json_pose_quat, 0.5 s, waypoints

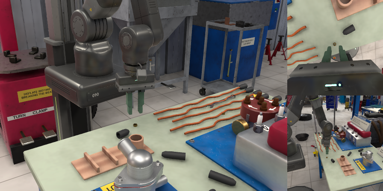R 364 -47 63, 0 -1 -100, -39 -92 1, 23. Camera 1006 -579 465, -69 61 -39, 66 75 1
{"arm": {"position": [0.364, -0.047, 0.063], "rotation": [0.004, 0.980, -0.200, 0.000], "gripper": 0.023}}

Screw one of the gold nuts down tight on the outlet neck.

{"arm": {"position": [0.355, -0.040, 0.043], "rotation": [0.000, 0.977, -0.215, -0.001]}}
